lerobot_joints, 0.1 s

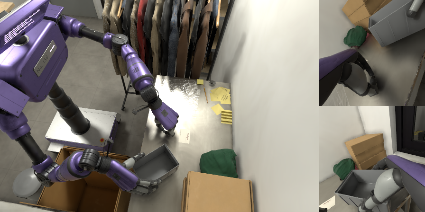R joints 28 30 4 114 24 -78 75, 883 -511 143, 59 49 -64, 65 -76 0, 151, tips 26 -8 219, 37 169 219, 7 170 220, -22 170 213, -49 179 180. L joints 86 -6 -87 52 62 -57 35, 930 -207 4, 0 0 -100, -87 50 0, 1, tips 29 -61 196, 31 -99 198, 11 -77 114, -18 -72 101, -38 -72 92. Torso joints 446. Camera 996 -789 1287, -9 52 -85, 99 16 -1
{"right_j1.pos": 27.8, "right_j2.pos": 30.2, "right_j3.pos": 3.6, "right_j4.pos": 113.8, "right_j5.pos": 23.5, "right_j6.pos": -78.2, "right_j7.pos": 75.1, "right_grip.pos": 90, "right_thumb_x.pos": 25.9, "right_thumb_y.pos": -7.7, "right_thumb_z.pos": 219.0, "right_index_x.pos": 36.8, "right_index_y.pos": 169.3, "right_index_z.pos": 219.5, "right_middle_x.pos": 6.6, "right_middle_y.pos": 169.6, "right_middle_z.pos": 219.9, "right_ring_x.pos": -22.1, "right_ring_y.pos": 169.6, "right_ring_z.pos": 213.5, "right_little_x.pos": -48.8, "right_little_y.pos": 179.3, "right_little_z.pos": 180.3, "left_j1.pos": 86.3, "left_j2.pos": -6.2, "left_j3.pos": -86.9, "left_j4.pos": 52.2, "left_j5.pos": 61.8, "left_j6.pos": -56.7, "left_j7.pos": 34.6, "left_grip.pos": 0, "left_thumb_x.pos": 28.7, "left_thumb_y.pos": -61.2, "left_thumb_z.pos": 195.5, "left_index_x.pos": 31.1, "left_index_y.pos": -99.0, "left_index_z.pos": 197.8, "left_middle_x.pos": 11.5, "left_middle_y.pos": -77.1, "left_middle_z.pos": 113.7, "left_ring_x.pos": -17.6, "left_ring_y.pos": -72.3, "left_ring_z.pos": 101.4, "left_little_x.pos": -38.1, "left_little_y.pos": -71.9, "left_little_z.pos": 91.8, "t1.pos": 445.7}

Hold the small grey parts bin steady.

{"right_j1.pos": 28.0, "right_j2.pos": 30.5, "right_j3.pos": 3.5, "right_j4.pos": 113.6, "right_j5.pos": 25.5, "right_j6.pos": -77.8, "right_j7.pos": 73.7, "right_grip.pos": 81, "right_thumb_x.pos": 25.9, "right_thumb_y.pos": 17.3, "right_thumb_z.pos": 223.0, "right_index_x.pos": 36.1, "right_index_y.pos": 148.9, "right_index_z.pos": 221.3, "right_middle_x.pos": 7.0, "right_middle_y.pos": 161.1, "right_middle_z.pos": 220.4, "right_ring_x.pos": -22.0, "right_ring_y.pos": 165.2, "right_ring_z.pos": 214.3, "right_little_x.pos": -48.8, "right_little_y.pos": 178.6, "right_little_z.pos": 181.0, "left_j1.pos": 86.7, "left_j2.pos": -6.2, "left_j3.pos": -86.4, "left_j4.pos": 52.3, "left_j5.pos": 62.2, "left_j6.pos": -57.2, "left_j7.pos": 34.1, "left_grip.pos": 0, "left_thumb_x.pos": 29.2, "left_thumb_y.pos": -65.2, "left_thumb_z.pos": 193.9, "left_index_x.pos": 31.4, "left_index_y.pos": -95.9, "left_index_z.pos": 196.6, "left_middle_x.pos": 11.4, "left_middle_y.pos": -77.6, "left_middle_z.pos": 112.9, "left_ring_x.pos": -17.8, "left_ring_y.pos": -74.0, "left_ring_z.pos": 100.5, "left_little_x.pos": -37.2, "left_little_y.pos": -71.8, "left_little_z.pos": 91.6, "t1.pos": 445.8}
